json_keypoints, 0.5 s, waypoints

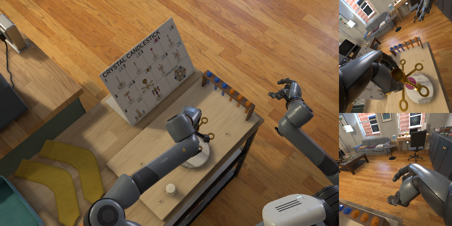R 537 -424 1016, 67 18 -72, 26 -97 0, 29, tips 17 15 124, 26 78 125, 6 43 74, -13 41 66. L 539 -36 1065, -1 0 -100, -69 72 1, 40, tips 17 -17 124, 26 -74 125, 6 -73 125, -13 -42 57. Camera 67 270 2229, 43 -20 -88, -48 -88 -4
{"right": {"points": [456.7, -445.4, 1102.4, 531.0, -400.4, 1016.1, 543.8, -447.6, 1016.3], "thumb": [16.7, 15.1, 123.6], "index": [26.3, 77.7, 125.2], "middle": [5.6, 43.4, 74.3], "ring": [-13.1, 40.5, 66.4]}, "left": {"points": [540.8, -35.6, 1184.6, 518.3, -13.7, 1064.9, 560.1, -57.4, 1064.3], "thumb": [17.0, -16.7, 123.7], "index": [26.0, -74.0, 124.6], "middle": [5.6, -73.3, 124.9], "ring": [-13.5, -42.0, 56.9]}}

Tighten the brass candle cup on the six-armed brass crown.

{"right": {"points": [456.2, -445.5, 1101.9, 530.5, -400.4, 1015.6, 543.2, -447.8, 1015.8], "thumb": [16.4, 15.5, 123.6], "index": [25.9, 77.8, 125.2], "middle": [5.6, 43.8, 74.0], "ring": [-13.4, 40.7, 65.9]}, "left": {"points": [539.3, -35.8, 1185.5, 541.9, -13.1, 1065.5, 537.4, -58.5, 1065.5], "thumb": [17.3, -29.5, 121.9], "index": [25.0, -66.7, 123.4], "middle": [5.6, -66.6, 123.3], "ring": [-13.3, -41.2, 57.4]}}
